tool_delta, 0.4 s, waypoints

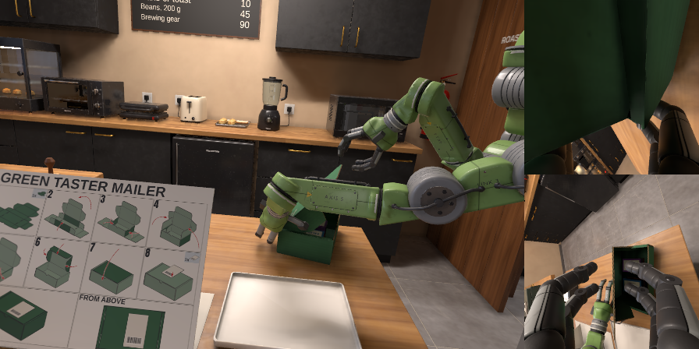R 275 193 910, -47 74 48, 74 62 -24, 39, tips 18 -28 146, 18 27 146, -18 27 146, -18 -28 146. L 60 415 873, -3 70 72, -44 63 -64, 44, tips 18 30 147, 18 -30 147, -18 -30 147, -18 30 147. Base. Camera 1243, 2 28 96, 100 -8 0

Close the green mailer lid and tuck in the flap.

R485506546504500501487t500507500i500493500m500493500r500509500 L500500500500500500501i500500500m500500500r500500500 B500500500
